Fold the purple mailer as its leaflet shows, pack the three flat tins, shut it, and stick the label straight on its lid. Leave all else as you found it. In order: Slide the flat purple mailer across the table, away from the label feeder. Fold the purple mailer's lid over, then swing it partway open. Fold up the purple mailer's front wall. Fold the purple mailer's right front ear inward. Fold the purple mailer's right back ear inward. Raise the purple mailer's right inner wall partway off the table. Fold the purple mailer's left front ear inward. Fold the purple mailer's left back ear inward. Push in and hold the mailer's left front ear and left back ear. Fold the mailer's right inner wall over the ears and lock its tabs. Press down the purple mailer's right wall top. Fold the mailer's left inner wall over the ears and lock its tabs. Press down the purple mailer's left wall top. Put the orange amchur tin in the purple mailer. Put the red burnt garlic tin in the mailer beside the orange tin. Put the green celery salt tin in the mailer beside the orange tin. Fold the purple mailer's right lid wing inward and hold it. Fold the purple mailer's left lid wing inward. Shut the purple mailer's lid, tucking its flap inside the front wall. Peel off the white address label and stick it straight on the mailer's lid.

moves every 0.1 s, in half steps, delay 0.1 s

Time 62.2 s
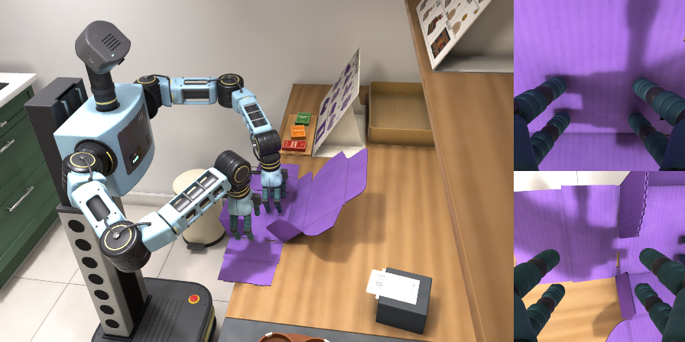C535 R478716491511597522520476595069t518458631i519543631m481542631r481458631e406683440 L500739549508600498521500598057t518537631i519464631m481464631r481536631e466674620

R423548390529504482500
R423566402531504482500 Li500491500
R425580410531504482500
R434586419532504484500
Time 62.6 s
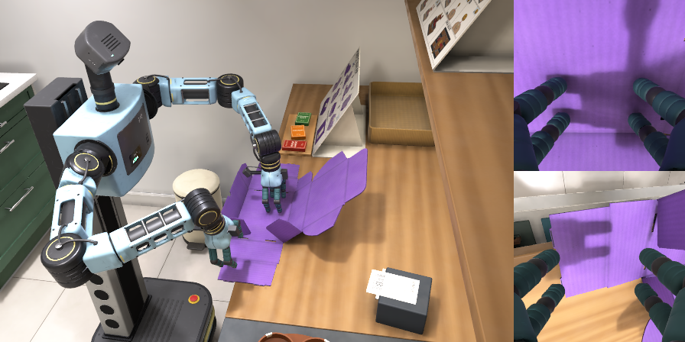C535 R466724474521590538519458589069t518458631i519543631m481542631r481458631e378677432 L500739549508600498521500598057t518537631i519464631m481464631r481536631e466674620

R445592423532504488500 Lt501504501
R458594428535504490500
R468596435535502490500
R479594453529502493500
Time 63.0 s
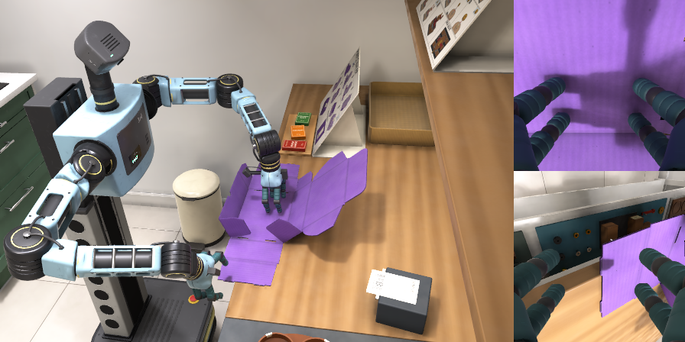C535 R457738462528579554517441579069t518458631i519543631m481542631r481458631e369672432 L500739549508600499521500598058t519537631i519462631m481464631r481536631e466674619

R487590474523502494500
R495584495516500497500 Li500493501
R500576510510500498500
R505560528506500499500
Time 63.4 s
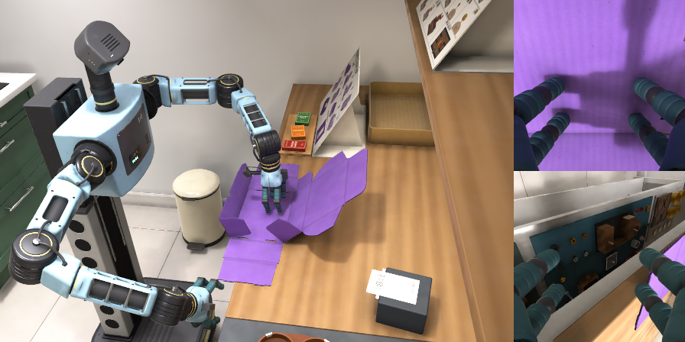C535 R455752458531570564515430570069t518458631i519543631m481542631r481458631e372678432 L500739549508600499522500598058t519537631i519462631m481464631r481536631e466674619

R508544543 Li500494501
R511524551
R509512549 Lt500504500
R507504535500500500500
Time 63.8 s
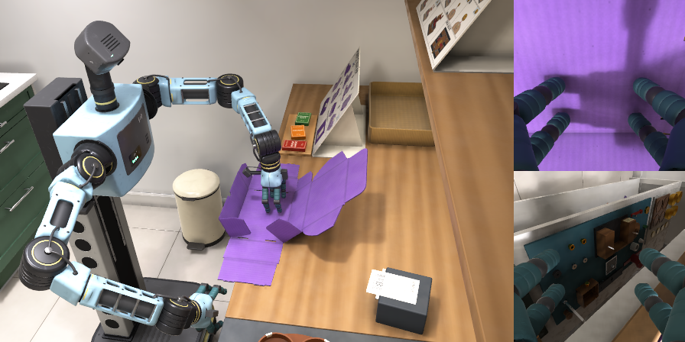C535 R457759464531569566514428568069t518458631i519543631m481542631r481458631e375681433 L500739549508600499522500598058t519537631i519462631m481464631r481536631e466674619

Li500495501
hold
hold
hold
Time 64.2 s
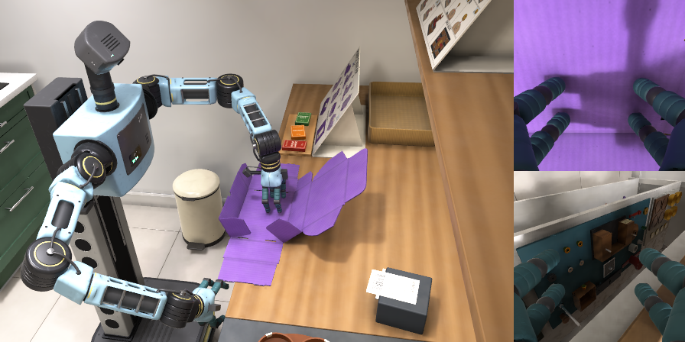C535 R457760467531569566515428568069t518458631i519543631m481542631r481458631e375682433 L500739549508600498521500598058t519537631i519463631m481464631r481536631e466674620

R501480504
R501458508502500500500
R504436511 Lt500503501i500495501
R504424513
R507416517
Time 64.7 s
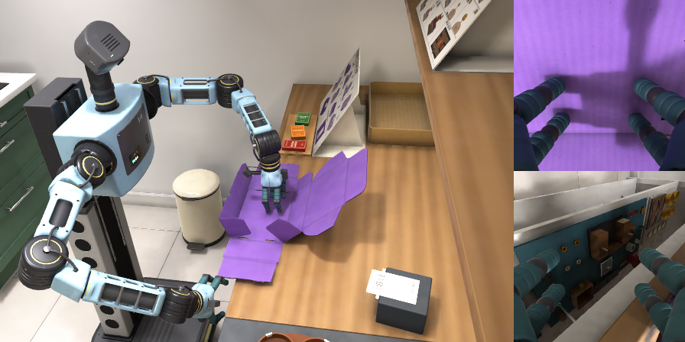C535 R457753468532568566514428568069t518458631i519543631m481542631r481458631e373678432 L500739549508600498521500598058t518537631i519463631m481464631r481536631e466674620

R508412521 Li500496500
R511404528498498502500
R513402536496496503500 Lt501503500
R517402550493496505500
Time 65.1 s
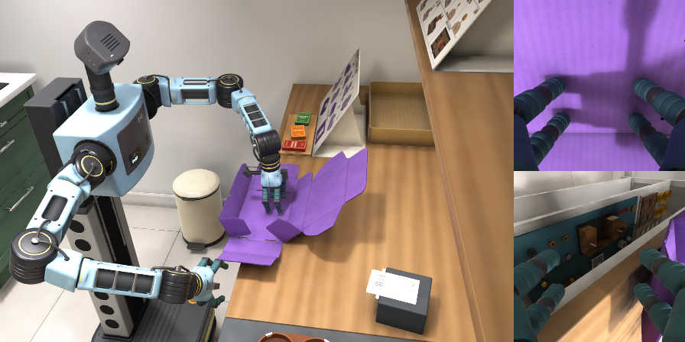C535 R459739471531569566515428568069t518458631i519543631m481541631r481458631e370673432 L500739549508600499521500598058t518537631i519463631m481464631r481536631e466674619

R519406561491496506500 Lt501502500
R519412572489494508500m500502500 Li500497501
R520420578489494508500
R521434580489494508500e553524498 Lt500502501
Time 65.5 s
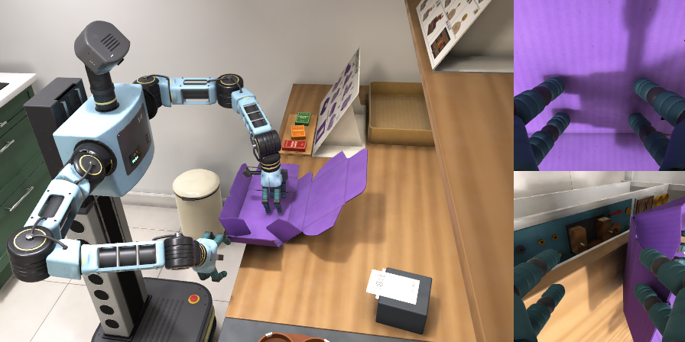C535 R461724481527573563515432572069t518458631i519543631m481541631r481458631e373674432 L500740549508600498522500598058t519537631i519462631m481464631r481536631e466674620

R521446580487496506500
R519460570489496506500
R516470554491498506500 Li500498501
R508486519
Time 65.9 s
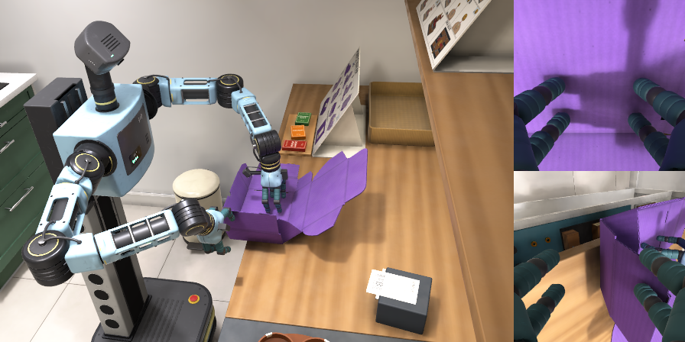C535 R464716492522578558516438577069t518458631i519543631m481541631r481458631e383678432 L500739549508600498521500598058t519537631i519462631m481464631r481536631e466674619

R498502480m500503499
R489514441
R486516415 Li500499501
R491490406494500501500m500502500 Li500499502
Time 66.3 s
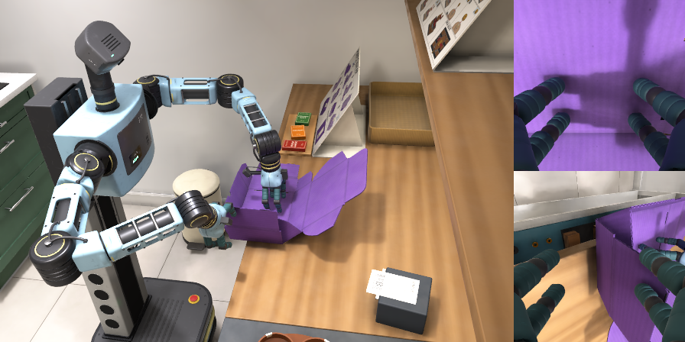C535 R464716489521579557517439578069t518458631i519543631m481543631r481458631e380677432 L500739549508600498521500598058t519537631i519462631m481464631r481536631e466674619

R498462413486500503500
R503448430482500503500 Lt501501501
R505452450484500503500 Li500499501
R503470471m500499500
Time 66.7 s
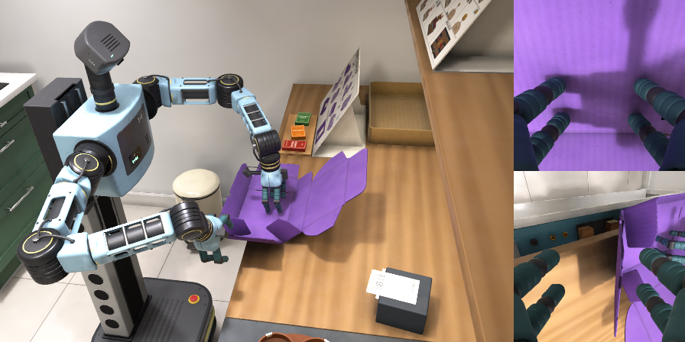C535 R464711475520583552517444581069t518458631i519543631m481544631r481458631e378674432 L500739549508600498521500598058t519537631i519463632m481464631r481536631e466675620

hold
Rm500498500
hold
hold
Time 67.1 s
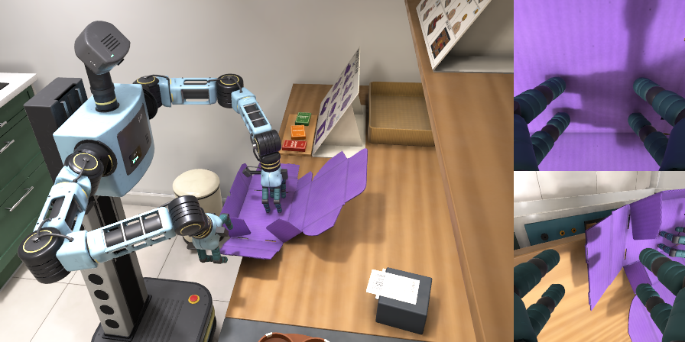C535 R464708472520584550518447583069t518458631i519543631m481543631r481458631e379674432 L500739549508600498522500598058t519537631i519463632m481464631r481536631e466674620

R512496520492500501500 L497498507t500507500i500493500m500494500r500506500
R524492540486500503500 L496474509t500508500i500492500
R541488570477498506500 L496440511t500509500i500492500
R551482590470500505500 L494408513t500503500i500496500
R556480604465500507500 L491390518t500499499i500500499e499446514
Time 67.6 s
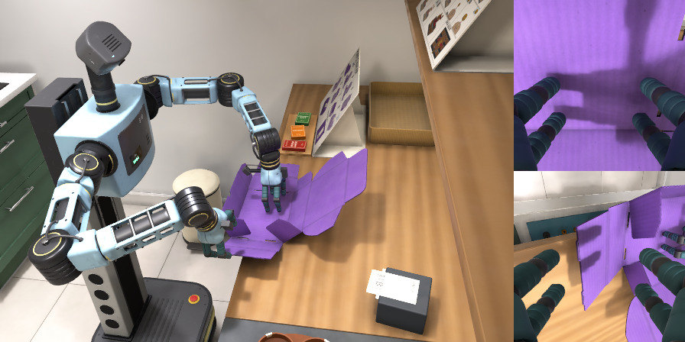C535 R468708478517588543518454587069t518458631i519543631m481542631r481458631e390678434 L500735550508600498521500598072t519545632i519456632m481459631r481541631e466671622

R561478609463500507500 L488390525498500500500i500502499e494446525
R563480612463500507500 L480402546494500503500t500498500
R564486614463500507500e648484587 L467422573489500508500i500501500
R564498616464500505500e633478595 L455448600484500511500
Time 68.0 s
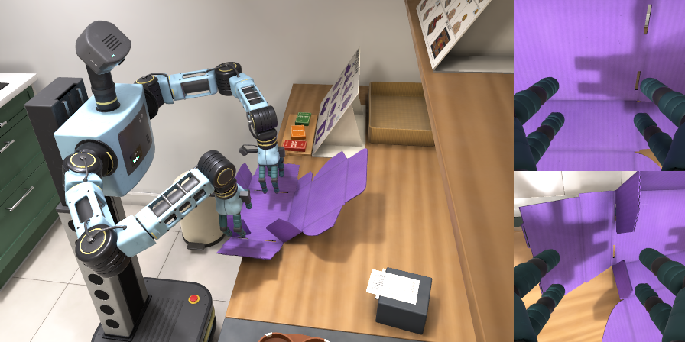C535 R478705494513596525520473594069t518458631i519543631m481542631r481458631e414679444 L498718554508600496521502598069t519543631i519457631m481458631r481542631e465664630

R562514617466500504500 L446470618480500514500
R560534615470500503500 L442486627478502514500
R555552610474500503500 L438492629479502516500
R548570595480500502500 L436498626480502514500
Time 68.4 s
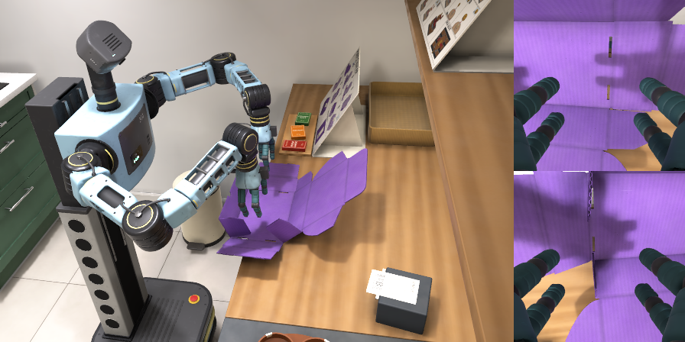C535 R489708513509599507520491598069t518458631i519543631m481542631r481458631e432676461 L490713572502599485521514597069t519543631i519457631m481458631r481542631e456665653

R539586578486500501500 L430504617482500513500
R526598550492500499500 L419518602488500510500
R515608526 L410530586
R508610509 L411550567497502507500
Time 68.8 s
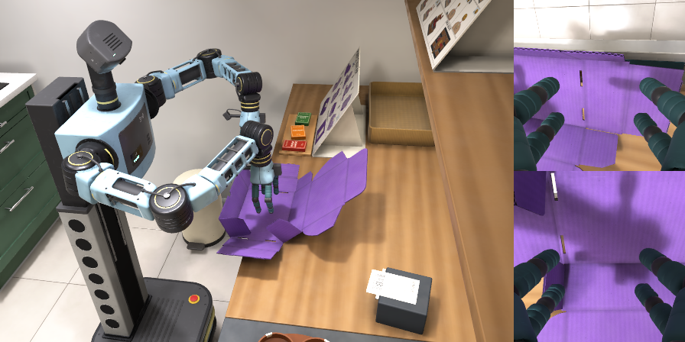C535 R495721525507600498521500598069t518458631i519543631m481542631r481458631e438680472 L479714590497597475520525595069t519543631i519457631m481458631r481542631e440669671

R504606499 L418566550
R502586498 L441584531
R500566498 L466594516500500502500
R498546498 L485584507
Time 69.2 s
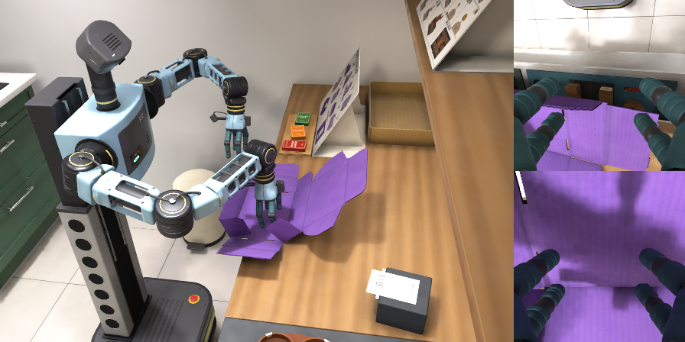C535 R496737526508600498521500598069t518458631i519543631m481542631r481458631e437686473 L467725598495597474520526594069t519543631i519457631m481458631r481542631e429672678

R498534498 L494566503
R497522496 L496540501
hold
hold
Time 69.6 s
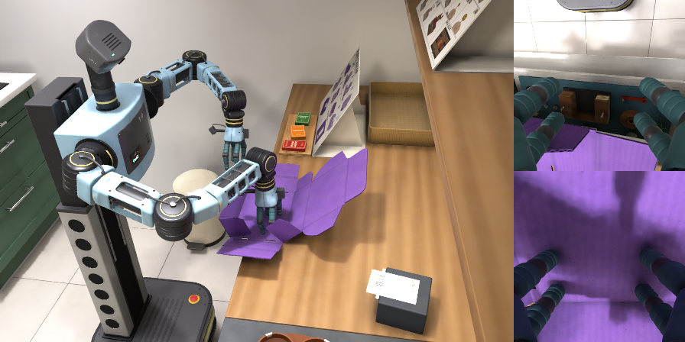C535 R496740526508600499521500598069t518458631i519542631m481542631r481458631e437687473 L466735599495597474520526594069t519543631i519457631m481458631r481542631e429674678

hold
Rt501500501
hold
hold
Ri500499501
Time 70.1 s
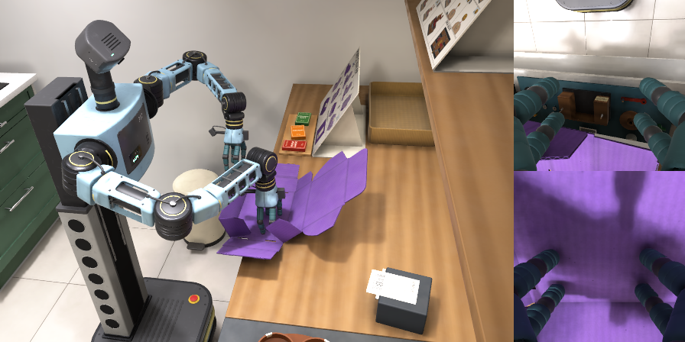C535 R496740526508600498520500598069t519458631i519542630m481542631r481458631e437687473 L466736599495597475520526594069t519543631i519457631m481458631r481542631e429674678

L501498496
Ri500499502
hold
hold
Rt500500501 L521500490
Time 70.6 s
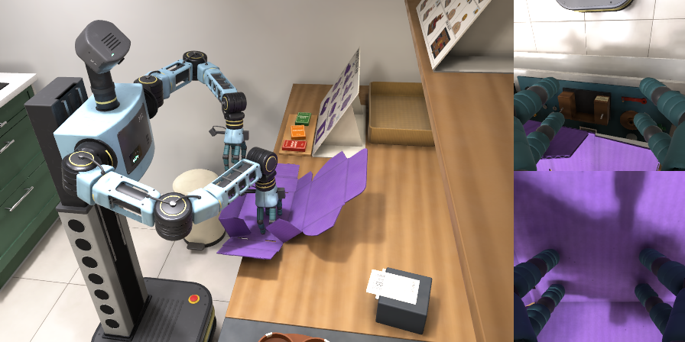C535 R496740526508600499520499598069t519458631i519542631m481542631r481458631e437687473 L466735599495597475520526594069t519543631i519457631m481458631r481542631e430674677

L543500482
L570500473
R497520496t501500501 L587498466e567498455
L592498457502498500500
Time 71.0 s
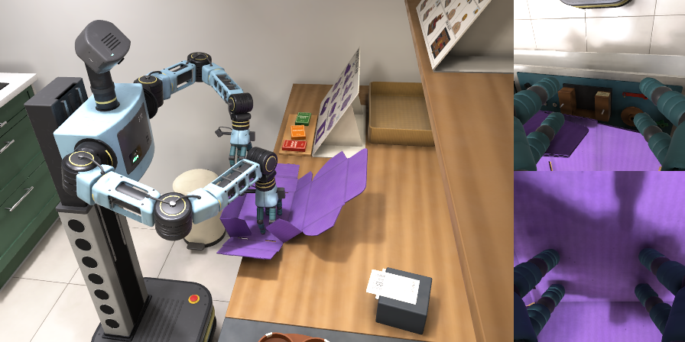C535 R496740526508600499520500598068t518458631i519542631m481542631r481458631e437687473 L475735596494597474520526594069t519543631i519457631m481458631r481542631e437675673

L590498447504498497500
Ri500500501 L579496435508498497500
L568496427509500496500
L550494418511500496500
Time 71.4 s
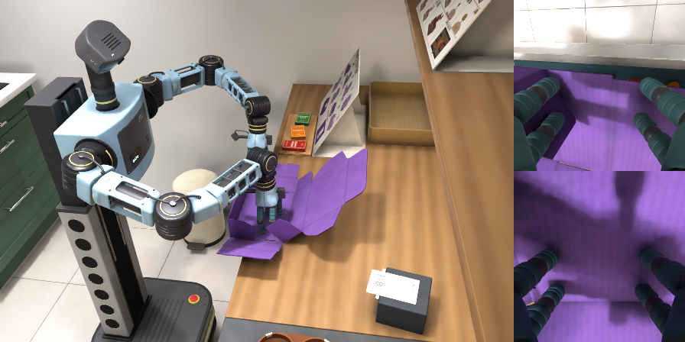C535 R496740526508600499520500598068t519458632i519542631m481542631r481458631e437687473 L489735587495597477520523595069t519543631i519457631m481458631r481542631e449675662

L531496415513500496500m500499500
L507500417513500496500
L488504423515498495500
L470510438515498495500
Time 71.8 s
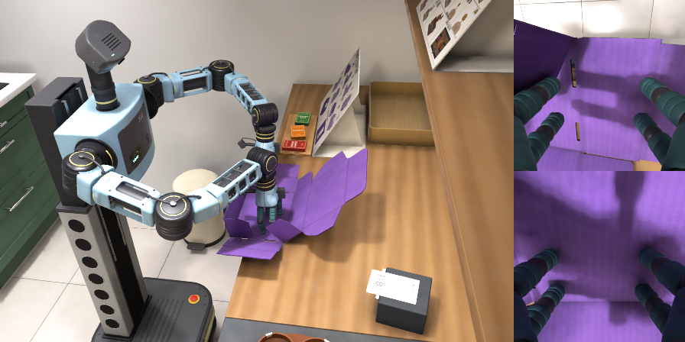C535 R496740526507600499520500598068t519458632i519542631m481542631r481458631e437687473 L492735574496599485520516597067t519543631i519459631m481458631r481542631e458674649

L463512454515500495500
L462514470513500496500i500498500
Rt500500499 L466512480511500496500
Ri500500501 L475508488
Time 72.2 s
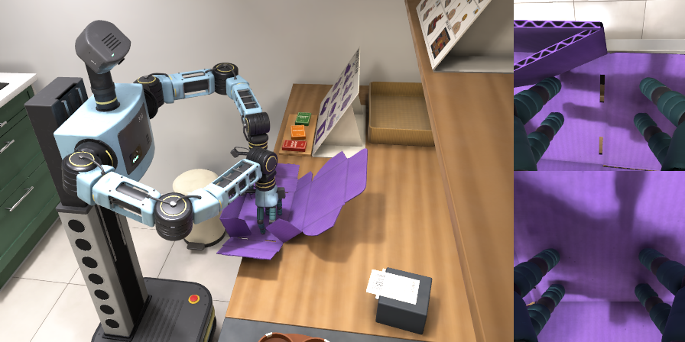C535 R496740526508600499520500598068t519458631i519542631m481542631r481458631e437687473 L486737568499600493520507598068t519543631i519459631m481458631r481542631e461674643

Ri500499500 L487504494504500499500i500498500
Ri500499500 Li500498500
Rt500500501i500499500 L502500500
L515492505496500501500i500498500
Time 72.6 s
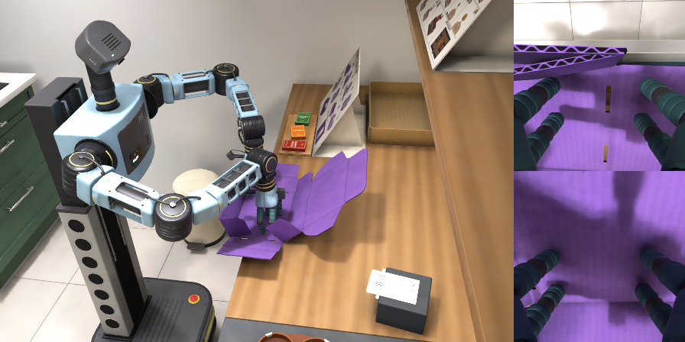C535 R496740526508600499520499598069t518458630i519543631m481542631r481458631e437687473 L485738568499600494520506598069t519543631i519458631m481458631r481542631e461674643

L535486512490500502500
L561484521484502503500
Ri500499501 L579486530480504504500
Rt501500501 L585488552483514495500
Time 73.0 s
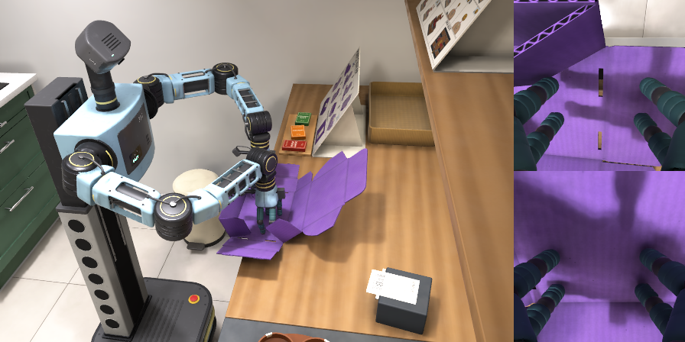C535 R496740526508600499520500598069t518458631i519543631m481542631r481458631e437687473 L493735570498599488521513597070t519543631i519457631m481458631r481542631e460675645

L582490572489524486500i500501500
L575490590494532479500
L573490596497536474500e469492552
Rt500500501 L571490597499536474500e470490548
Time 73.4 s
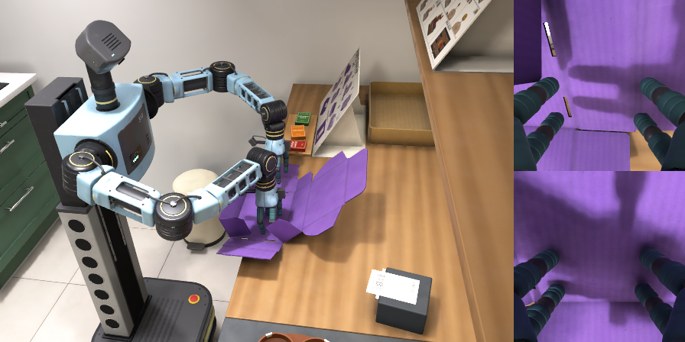C535 R496740526508600499520500598069t519458631i519542631m481542631r481458631e437687473 L506734583504598482536516592069t519543631i519457631m481458631r481542631e456675653

L567490589499538474500
L562492572501538473500
L558492550502540475500
L552494531502540475500
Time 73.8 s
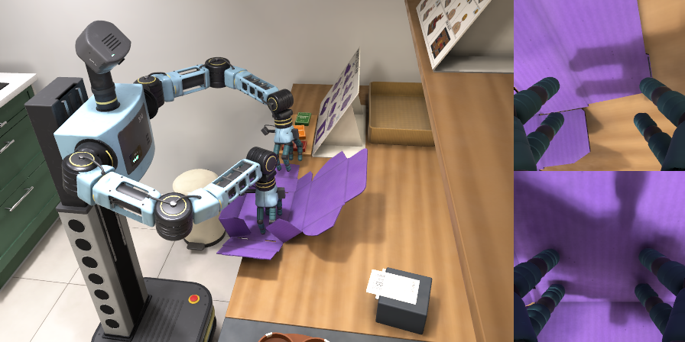C535 R496740526508600498520500598069t518457631i519542631m481542631r481458631e437687473 L516732596514597479557509581069t519543631i519457631m481458631r481542631e452674658

Ri500499501 L550496517502540477500
L547496510502540477500
L545498504504542477500
Ri500499502 L547498502504542477500
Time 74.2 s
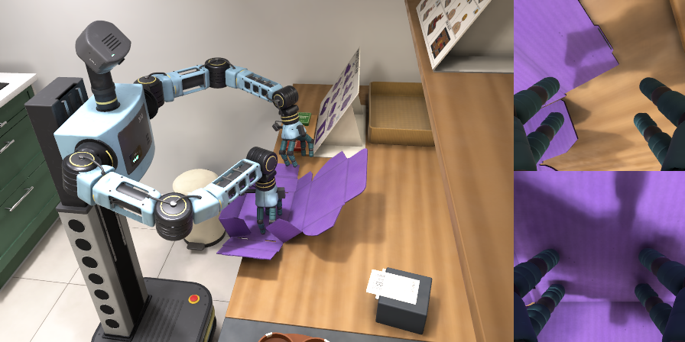C535 R496740526508600498520500598069t518457631i519542631m481542631r481458631e437687473 L524732598520595476575501566069t519543631i519457631m481458631r481542631e453674658

L551500499502540477500
L563504488500538478500
L574508480500534478500
Ri500500501 L584514472498532478500
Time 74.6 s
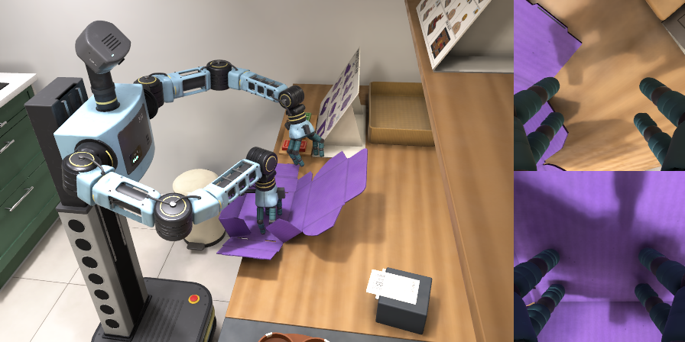C535 R496740526508600499520499598068t518458631i519542632m481542631r481458631e437687473 L534732597526592471587491548069t519543631i519457631m481458631r481542631e455676654

L586516468498528480500
L576514470497522482500
L558512475497516486500
L536508483
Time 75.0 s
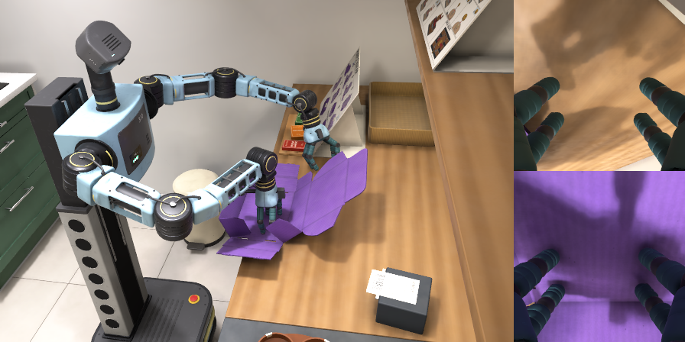C535 R496740526508600499520499598068t518458631i519542632m481542631r481458631e437687473 L547734593529589466592483535069t519543631i519458631m481458631r481542631e461679643

Ri500499500
Rt501501500i500499500 L507500495
Ri500499500
Ri500499500
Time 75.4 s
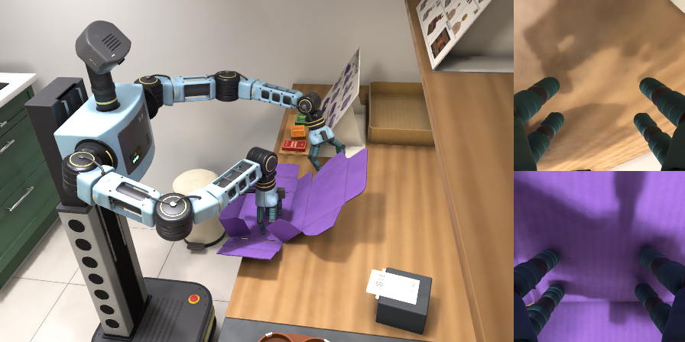C535 R496740526508600499520500598069t519458631i519542631m481542631r481458631e437687473 L549735592531589465592481534069t519543631i519458631m481458631r481542631e462680640

Ri500500501
L498500488
L494500469
L487500452
L481500440500502500500
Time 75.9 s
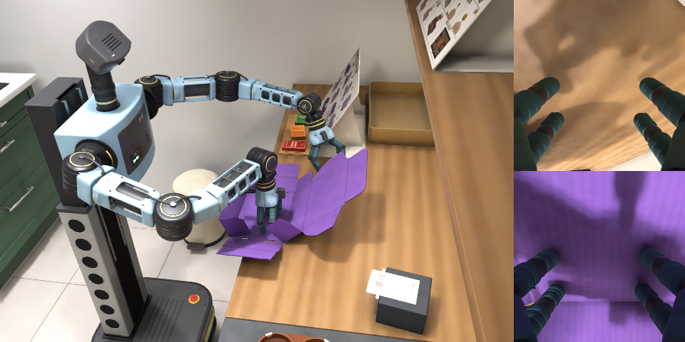C535 R496740526508600499520500598069t519458631i519542631m481542631r481458631e437687473 L549735590531589465592481534069t519543631i519458631m481458631r481542631e462679639

L467498451498504502500
L450496473495508505500
L436494494494506509500
Rt500500501 L427492503494500513500
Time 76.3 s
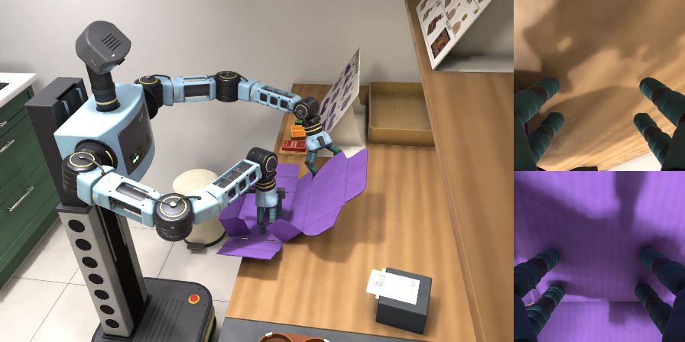C535 R496740526508600499520500598069t519458631i519543631m481542631r481458631e437687473 L544734583529588464593482532069t519543631i519458631m481460631r481542631e461679642

Ri500499500 L417496503497490519500
L413496500502480522500m500488501
L415502493504472524500m500482501e482480536
Ri500500501 L428498485506464521500m500482500e491476520
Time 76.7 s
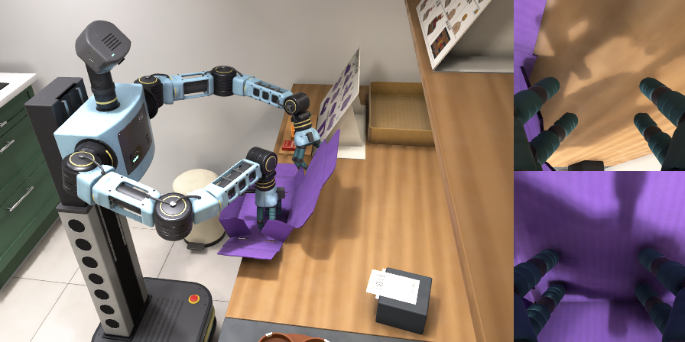C535 R496740526507600498520500598069t518457631i519541631m481542631r481458631e437687473 L531732584523590463592493539069t519543631i519458631m481464631r481542631e457677650

L438494481508458523500m500488499e496478509
L443492480508456523500
Ri500500501 L451496476506456521500
Rt501502500 L456496471506454521500m500497499
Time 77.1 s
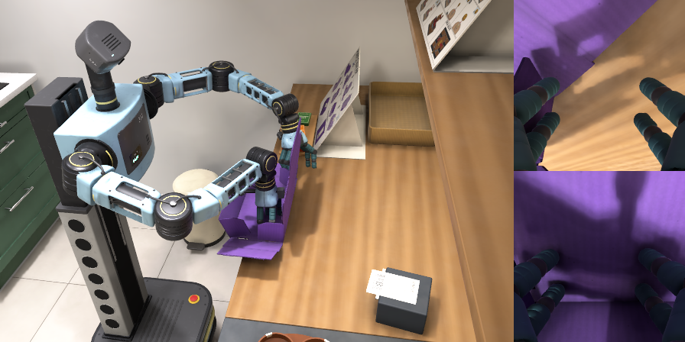C535 R496740526507600498520500598069t518457631i519542631m481542631r481458631e437687473 L521731582519594471581501559069t519543631i519458631m481453631r481542631e457674651

L462498468504454520500m500499500
L465500464503452518500m500500499
L468502461501452516500m500499500
Ri500500501 L470504459501452516500m500499500
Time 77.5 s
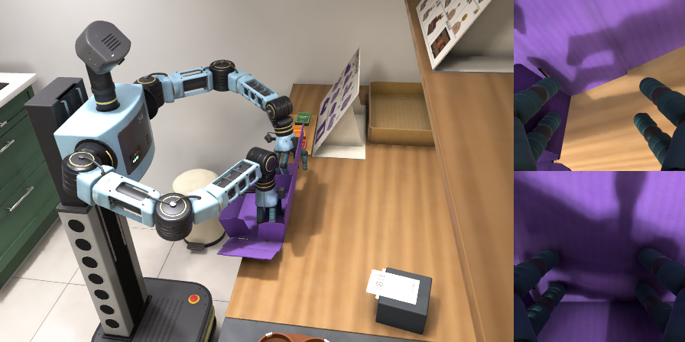C535 R496740526507600499519500598069t519457631i519542631m481542631r481458631e437687473 L514731577516596478562508578069t519543631i519458631m481456631r481542631e459673648

L476506458501452514500
L481512453503452514500
Ri500500502 L489516451504454513500m500499500
L495522450508458513500
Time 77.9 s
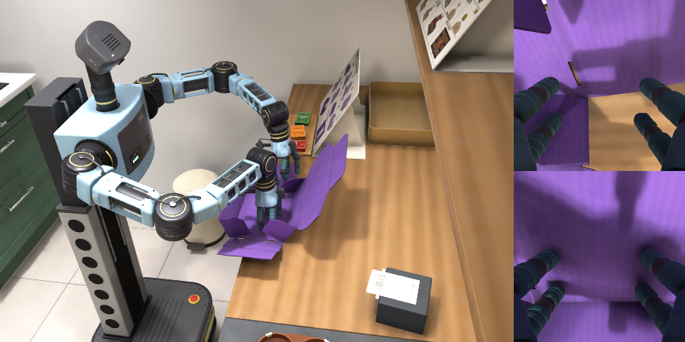C535 R496740526508600499519500598069t519458631i519542631m481542631r481458631e437687473 L510732570514597482538511592069t519543631i519458631m481456631r481542631e461673642

Rt501502501 L502524453510468510500
L509526460514480508500m500500501
Ri500500501 L511522472511492506500m500501500
L509514484
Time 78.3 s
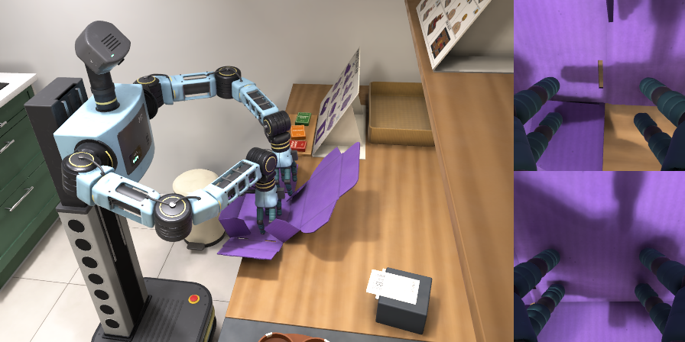C535 R496740526508600499519499598069t519458631i519543632m481542631r481458631e437687473 L511736563510599490521507597069t519543631i519458631m481456631r481542631e465674632

hold
L502504498502500500500
hold
Ri500499500
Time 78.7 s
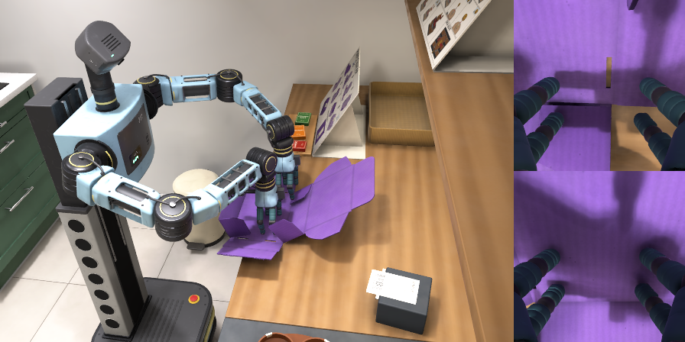C535 R496740526508600499519499598069t519458631i519543632m481542631r481458631e437687473 L511737562509599492521506598069t519543631i519458631m481457631r481542631e465675630

L500500502t500506500i500494500m500493501r500507500
L494488511498500500500t500518500i500482500m500478500r500519500
L484474521498498502500t500528496i500471496m500463493r500529496
Rt500501500 L463476521499498508500t500533489i500462488m500452479r500537488
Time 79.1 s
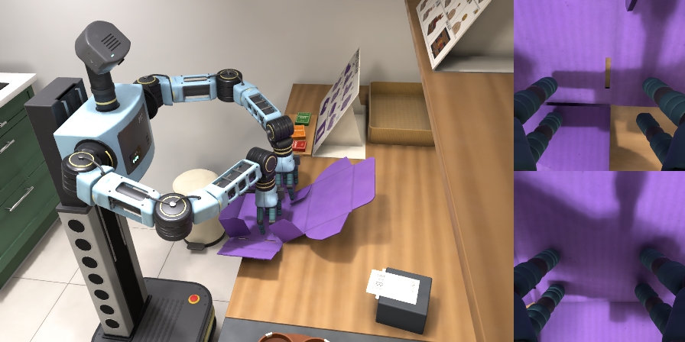C535 R496740526507600499519500598069t519458631i519543631m481542631r481458631e437687473 L511736563509599492521506598088t519553632i519449632m481447632r481552632e465674632

L446488516503500514500t500530486i500468486m500455470r500532486
L437492510505500517500m500479485
Rt500501501 L438480505505500517500m500498498
L454446504502502512500m500505504
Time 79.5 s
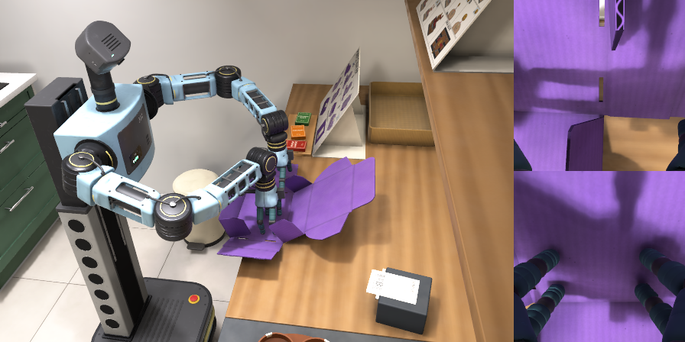C535 R496740526508600499520500598069t518458631i519543631m481542631r481458631e437687473 L501733566502600494519506598112t519587618i519413619m481408615r481587619e463673636

L475414507498502509500m500504503r500501499
L490390514493502505500
Ri500499501 L497386519489502504500e489456526
Rt501501501 L500396522482508501500
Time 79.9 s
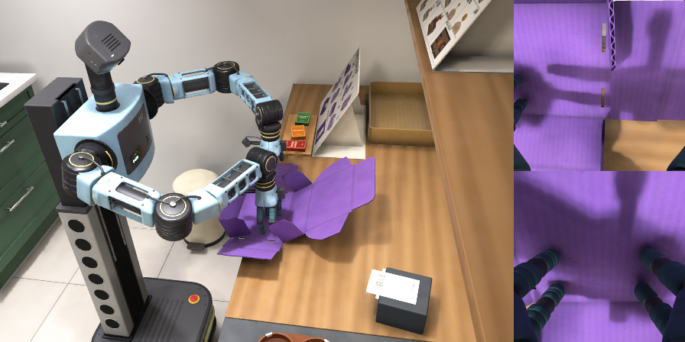C535 R496740526507600499520500598069t518458631i519542631m481542631r481458631e437687473 L498720567499600491520509598112t519588618i519412618m481412618r481588618e462667640

L502414524477516498500
Ri500499501 L505442517476526492500
L508464509477534488500
L510482500479538484500
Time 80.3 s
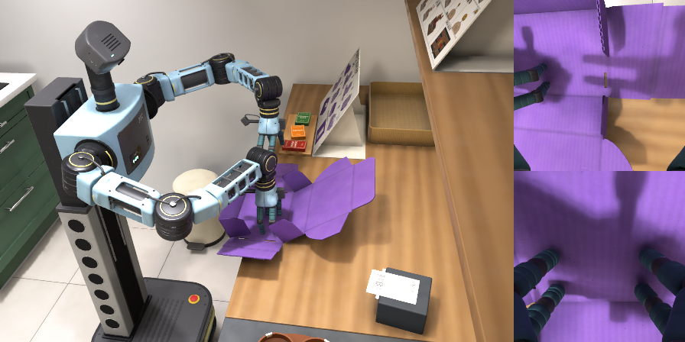C535 R496740526507600498520500598069t519457631i519542631m481542631r481458631e437687473 L499707571500598480529519594112t519588618i519412618m481412618r481587618e459665647

Rt501501500 L511490496478540482500
L511496494478542480500
L511496494478542480500
L511498492478542480500
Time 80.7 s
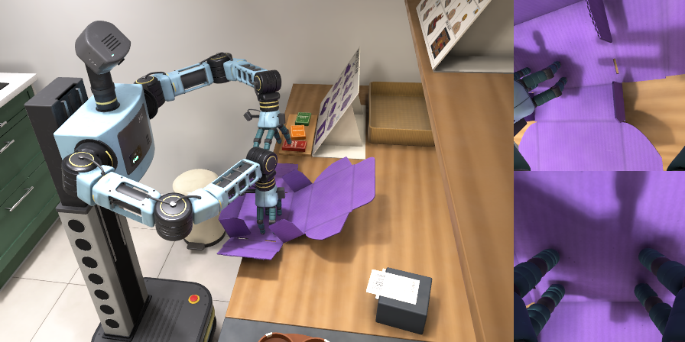C535 R496740526507600499519500598069t519458631i519542631m481542631r481458631e437687473 L500705570504594467552526582112t519588618i519412618m481412618r481587618e457667651

L511498492478540480500
L511498492480542479500
Rt500502500 L511498494480540479500
L511498494480542479500
